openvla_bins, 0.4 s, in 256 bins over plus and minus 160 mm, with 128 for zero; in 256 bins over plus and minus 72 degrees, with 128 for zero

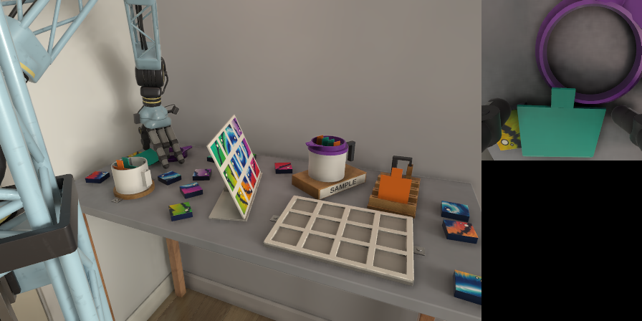R -306 -32 1115, -8 88 47, 68 40 -62, 102, tips 0 -63 176, 30 122 159, 0 61 178, -30 125 157. Base. Camera 420, -5 -92 -39

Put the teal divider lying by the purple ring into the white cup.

128 127 128 128 128 128 151 128 135 128 128 128 128 128 124 128 128 128 128 128 128 128
